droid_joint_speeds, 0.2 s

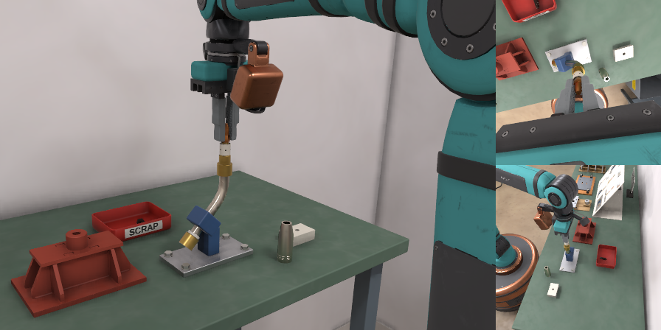R joints 11 -1 95 0 87 167, 632 -111 1024, 0 0 -100, 3 -100 0, 13. Camera -84 340 1222, 78 -55 -29, -56 -82 3

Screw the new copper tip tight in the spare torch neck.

[0.00, 0.00, 0.00, 0.00, 0.00, 0.02, 0.75]
